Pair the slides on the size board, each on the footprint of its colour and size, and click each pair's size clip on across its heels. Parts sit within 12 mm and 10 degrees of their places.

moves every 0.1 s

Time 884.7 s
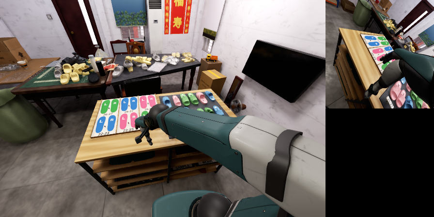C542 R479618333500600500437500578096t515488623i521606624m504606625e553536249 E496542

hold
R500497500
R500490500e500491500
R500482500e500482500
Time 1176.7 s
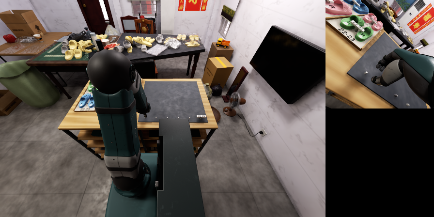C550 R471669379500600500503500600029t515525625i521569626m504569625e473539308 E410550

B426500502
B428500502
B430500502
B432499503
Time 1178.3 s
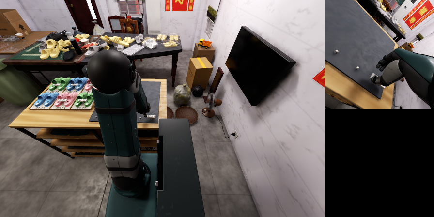C550 R471669379500600500503500600029t515525625i521569626m504569625e473539308 E410550

B485500500
B491500500
B496500500
hold
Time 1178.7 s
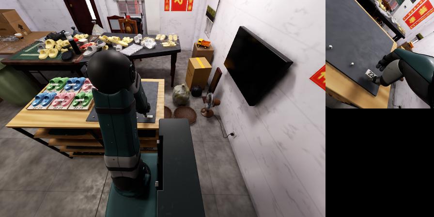C550 R471669379500600500503500600029t515525625i521569626m504569625e472539308 E410550

hold
hold
R502500500
R503501500500501500500
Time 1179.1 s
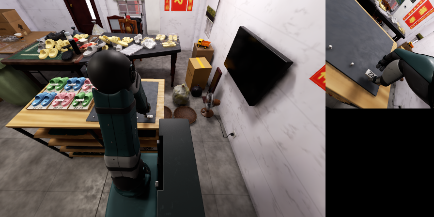C550 R472669379501600500503500600029t515525625i521569626m504569625e473539308 E410550

R505504500
R506508500
R504512500
R502514500500500500500
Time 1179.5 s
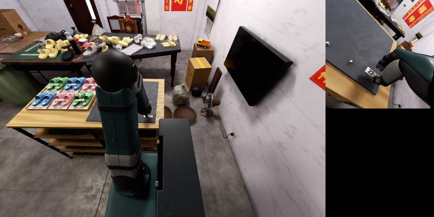C550 R473672379501600500504500600029t515525625i521569626m504569625e474541311 E410550

R501512500
R501508500
R501504500500500500500
hold
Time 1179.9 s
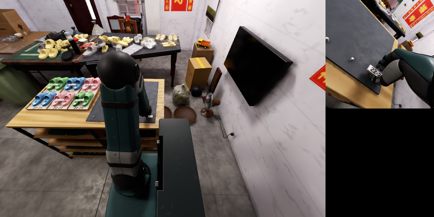C550 R474676379501600500504500600029t515525625i521569626m504569625e474543315 E410550

hold
hold
Rt500506500i500494500m500495500
R500501500
Ri500494500m500495500
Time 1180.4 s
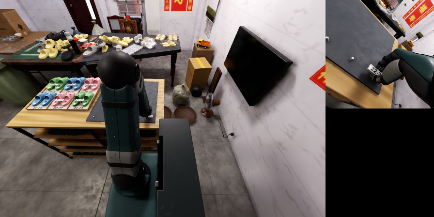C550 R474676379501600500504500600020t515530625i521564626m504565625e474543315 E410550

Rt500505500i500493500m500495500
Rt500500499i500494500m500495500
R500498500i500499500m500495500
R500492500t501507498i500495498m500499499
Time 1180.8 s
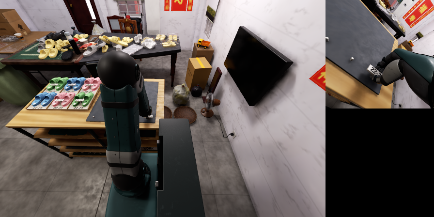C550 R474676379501600500504500600018t515528625i521561626m504561626e474543314 E410550

R499484502t501516496i500492497m500499498
R498475511t502522494i499488496m500497498
R497470523500499500500t502521493i499487495m500495497
R494474540500498500500t503520494m500494498
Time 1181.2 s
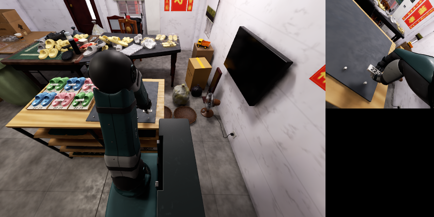C550 R473665386501600500503500600015t515532624i521561626m504562625e473539308 E410550

R491482553500497500500i499486495
R489491558500497500500
R489497556500497500500
R491499544501498500500
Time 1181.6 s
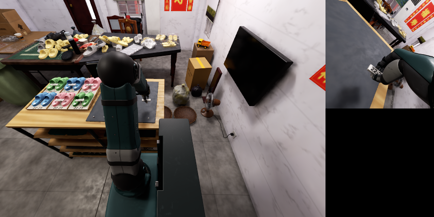C550 R469662409501600499499501600015t515532624i521561626m504562625e472544318 E410550

R492500531
R495500515501499500500
hold
R500500500
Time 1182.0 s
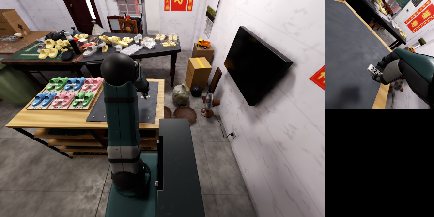C550 R467662415501600500498500600015t515532624i521561626m504562625e471548323 E410550

hold
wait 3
R499500500
hold
hold
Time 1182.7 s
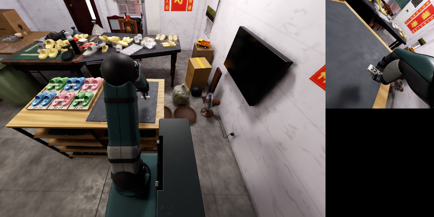C550 R467662415501600500498500600015t515532624i521561626m504562625e471548323 E410550

hold
B501500500
B505500500
R500500500 B510500500
B515500500
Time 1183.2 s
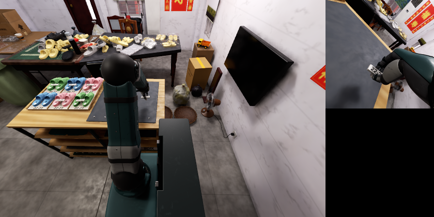C550 R467662415501600500498500600015t515532624i521561626m504562625e471548323 E410550

B521500500
B526500499
B531500499
B536500499
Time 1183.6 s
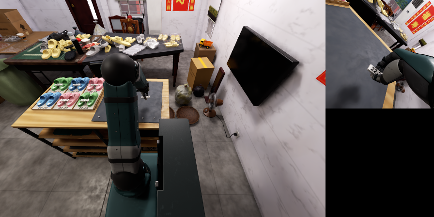C550 R467662415501600500498500600015t515532624i521561626m504562625e471548323 E410550

B541500499
B545500499
B549500499
B553500499
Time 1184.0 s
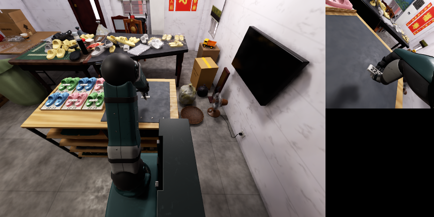C550 R467662415501600500498500600015t515532624i521561626m504562625e471548323 E410550

B557500499
B560500499
B563500498
B566500498
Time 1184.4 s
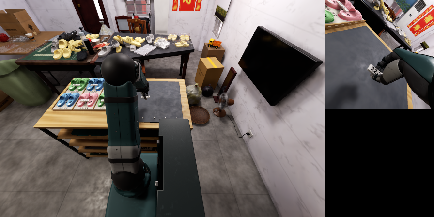C550 R467662415501600500498500600015t515532624i521561626m504562625e471548323 E410550

B569500498
B571500499
B572500499
B573500499
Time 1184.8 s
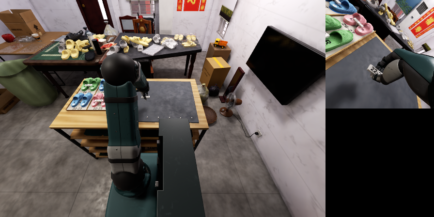C550 R467662415501600500498500600015t515532624i521561626m504562625e471548323 E410550

B575500498
B576500498
B575500498
B575500498
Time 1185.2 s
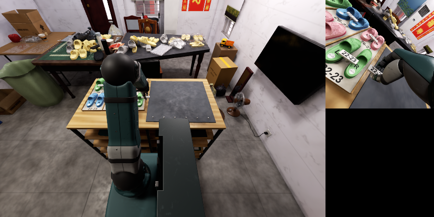C550 R467662415501600500498500600015t515532624i521561626m504562625e471548323 E410550

B575500498
B574500499
B573500499
B571500498
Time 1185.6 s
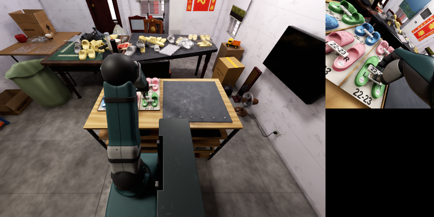C550 R467662415501600500498500600015t515532624i521561626m504562625e471548323 E410550

B569500498
B566500499
B563500499
B560500499
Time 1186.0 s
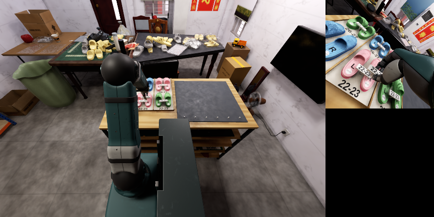C550 R467662415501600500498500600015t515532624i521561626m504562625e471548323 E410550

B557500498
B554500499
B550500499
B546500499
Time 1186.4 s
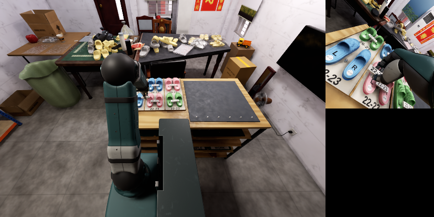C550 R467662415501600500498500600015t515532624i521561626m504562625e472548323 E410550

B541500499
B536500499
B531500499
B527500499
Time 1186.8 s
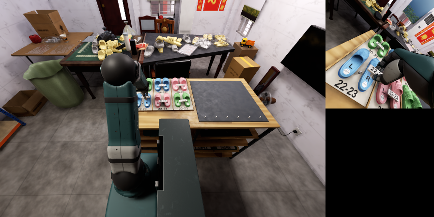C550 R467662415501600500498500600015t515532624i521561626m504562625e471548323 E410550

B522500500
B516500500
B511500500
hold
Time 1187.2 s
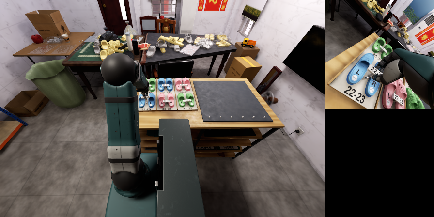C550 R467662415501600500498500600015t515532624i521561626m504562625e471548323 E410550

hold
hold
hold
hold
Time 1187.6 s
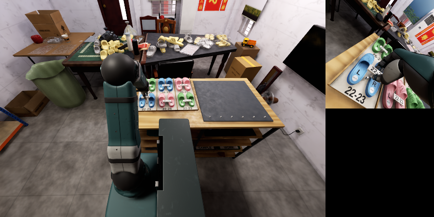C550 R467662415501600500498500600015t515532624i521561626m504562625e471548323 E410550

hold
hold
R501503500501501501500
R501507500502502501500
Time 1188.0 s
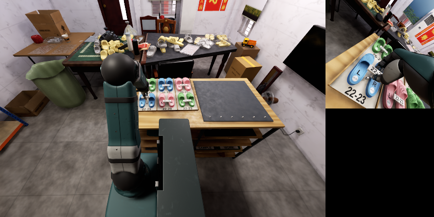C550 R467662415501600501498499600015t515532624i521561626m504562625e471548323 E410550

R502511501
R501514501501501501500
R501513500
R500510499
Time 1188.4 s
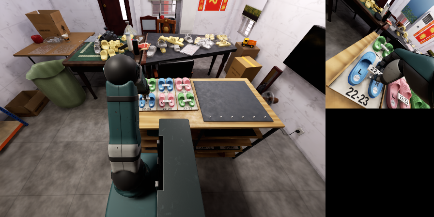C550 R467667415500600503500497600015t515532624i521561626m504562625e471550326 E410550

R500505500
R500502500t502519494m501493497
hold
hold
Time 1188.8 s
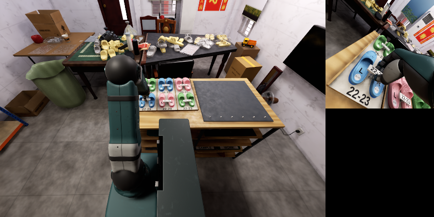C550 R468669415500600503500497600015t515531624i521561626m504562625e471551327 E410550

R500500500500500500500
R500502500
R500504500
R501506500
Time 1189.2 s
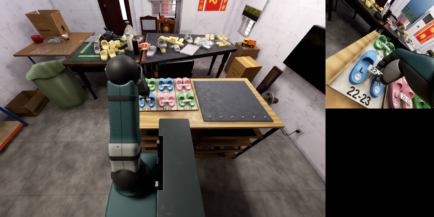C550 R468670415500600503500497600015t515531624i521561626m505562625e472551327 E410550

R501506500
R500505500
R500505501
R500505500
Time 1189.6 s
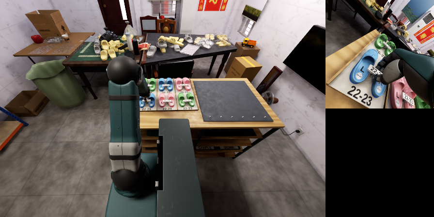C550 R468673416500600503500497600015t515531624i521560626m505562625e472553329 E410550

R500505500
R500504500
hold
hold
hold
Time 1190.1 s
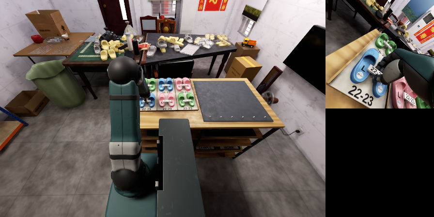C550 R468674416500600503500497600015t515531624i521560626m505562625e472553330 E410550

R500499500t501510498i500493498m500497499
R500498500t500499500i500499500m500499500
R500496500t500498500i500502500m500502500
R500494499t500496500i500504500m500504500
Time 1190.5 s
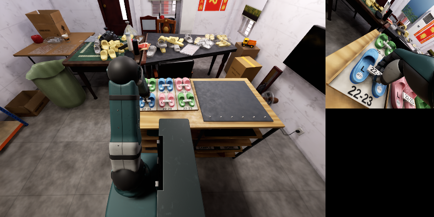C550 R468673415500600503500497600019t514529625i521562626m505563625e472553329 E410550

R499493495499500500500t500495500i500508500m500507500
R499493492t501496499i500507499m500505500
R498494489499499500500t501499499i500504499m500502500
R498497488498499499500
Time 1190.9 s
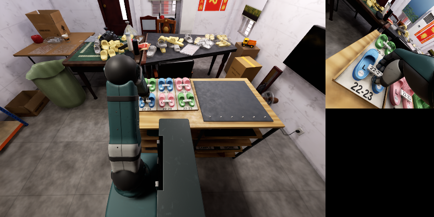C550 R467670412500600501500499600028t515525624i521569625m505568625e471550326 E410550

R499500492t500501500i500499500
R500502497
R500503499
R500504499
